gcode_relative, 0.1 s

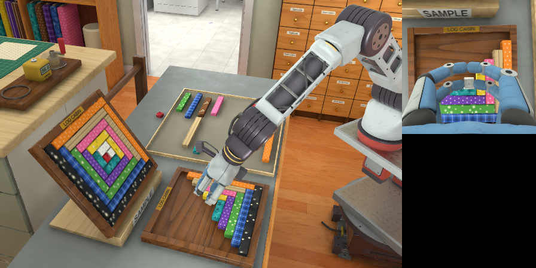R 1065 10 60, 31 -32 -89, -72 -69 0, 0, tips 18 -9 130, 18 4 130, -18 15 131, -18 -17 131. Base. Camera 1444 629 758, -42 -70 -58, -87 50 2

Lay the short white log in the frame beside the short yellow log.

G91 G1 X0.4 Y0.0 Z-0.1
